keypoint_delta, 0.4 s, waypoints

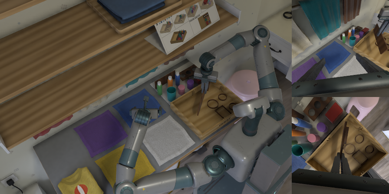R 230 1458 1202, 0 100 0, 94 0 -34, 5. L -105 1358 1013, 4 70 72, 100 0 -6, 128. Base. Camera 1588, -7 78 63, 100 8 0

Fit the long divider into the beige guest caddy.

R505500489505500492497500507 L500500500
